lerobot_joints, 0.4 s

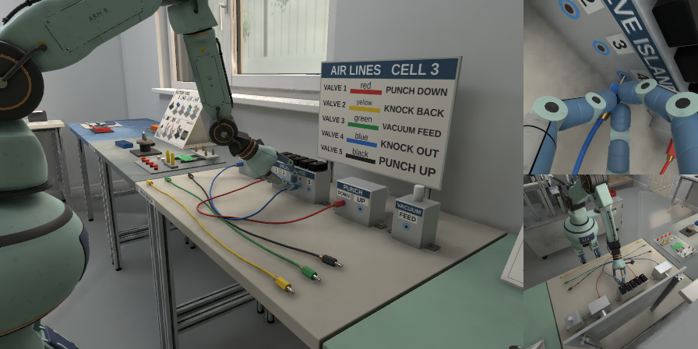R joints -9 44 111 35 -35 41, 602 27 52, 72 -20 -66, 16 -89 43, 8, tips 0 -3 144, 13 8 146, -7 15 148. Torso joints 274. Base. Camera -2 -705 349, 55 79 -28, 82 -57 0
{"j1.pos": -9.4, "j2.pos": 44.3, "j3.pos": 111.5, "j4.pos": 34.8, "j5.pos": -34.8, "j6.pos": 40.7, "grip.pos": 5, "thumb_x.pos": 0.0, "thumb_y.pos": -3.1, "thumb_z.pos": 143.6, "index_x.pos": 13.4, "index_y.pos": 8.2, "index_z.pos": 146.3, "middle_x.pos": -7.1, "middle_y.pos": 14.9, "middle_z.pos": 148.2, "t1.pos": 273.9, "forward.pos": 0.0, "left.pos": 0.0, "turn_left.pos": 0.0}

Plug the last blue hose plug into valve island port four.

{"j1.pos": -9.3, "j2.pos": 44.8, "j3.pos": 109.4, "j4.pos": 35.8, "j5.pos": -33.6, "j6.pos": 39.3, "grip.pos": 0, "thumb_x.pos": 0.0, "thumb_y.pos": 11.0, "thumb_z.pos": 133.6, "index_x.pos": 13.3, "index_y.pos": 8.2, "index_z.pos": 146.3, "middle_x.pos": 0.9, "middle_y.pos": -2.4, "middle_z.pos": 141.5, "t1.pos": 273.9, "forward.pos": 0.1, "left.pos": 0.0, "turn_left.pos": 0.0}
